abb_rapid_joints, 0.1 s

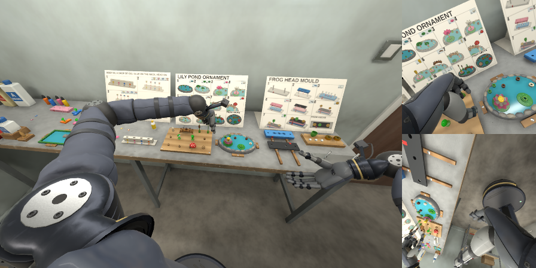R joints 53 29 -40 76 100 -93 117, 557 -62 129, -21 98 -4, -9 -6 -99, 96, tips 15 -12 123, 21 106 124, 4 106 125, -13 107 122, -28 104 102. L joints 79 63 -84 105 53 -63 84, 600 304 101, 12 -27 -95, -88 -48 3, 20, tips 15 -22 124, 15 -71 125, 6 -44 74, -10 -40 66, -21 -40 59. Torso joints 630. Base. Head 35 42. Camera 118 48 548, 61 43 -67, 57 -82 0
T_ROB_R: MoveAbsJ [53.5,28.5,-40.3,75.7,100.2,-92.7,116.8], vmax, fine, tool0;
T_ROB_R: g_MoveTo 96.0;
T_ROB_R: Set_thumb [14.9,-12.1,123.1];
T_ROB_R: Set_index [21.1,105.7,124.2];
T_ROB_R: Set_middle [4.0,106.3,125.3];
T_ROB_R: Set_ring [-12.5,106.7,121.6];
T_ROB_R: Set_little [-28.2,104.4,102.2];
T_ROB_L: MoveAbsJ [78.7,63.2,-83.5,104.9,52.9,-63.2,84.3], vmax, fine, tool0;
T_ROB_L: g_MoveTo 20.1;
T_ROB_L: Set_thumb [14.8,-22.3,124.0];
T_ROB_L: Set_index [15.0,-71.3,125.5];
T_ROB_L: Set_middle [6.4,-43.6,74.3];
T_ROB_L: Set_ring [-10.0,-39.9,65.9];
T_ROB_L: Set_little [-21.2,-39.5,59.1];
Set_torso [629.6];
Set_base [0.0,0.0,0.0];
Set_head [35.0,42.0];

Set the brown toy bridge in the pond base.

T_ROB_R: Set_thumb [14.9,-12.0,123.1];
T_ROB_L: MoveAbsJ [76.8,71.8,-82.6,105.9,56.4,-55.9,79.0], vmax, fine, tool0;
T_ROB_L: g_MoveTo 20.3;
T_ROB_L: Set_thumb [14.9,-22.1,124.0];
T_ROB_L: Set_index [14.9,-71.5,125.4];
T_ROB_L: Set_middle [6.3,-43.6,74.1];
T_ROB_L: Set_ring [-10.0,-39.8,65.9];
T_ROB_L: Set_little [-21.0,-39.6,59.1];
